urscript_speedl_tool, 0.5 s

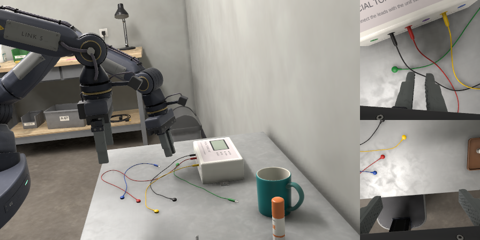R -198 297 864, 0 100 0, 8 0 -100, 110. L -73 426 1157, 18 98 -6, -36 0 -93, 15. Camera 491, -3 27 96, 100 10 0

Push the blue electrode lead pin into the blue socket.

speedl(in_tool([0.000, -0.001, 0.000, 0.00, 0.00, 0.00]), a=5) # right
rq_move(0) # right
speedl(in_tool([-0.118, -0.050, -0.022, -0.13, -0.01, 0.64]), a=5) # left
rq_move(221) # left
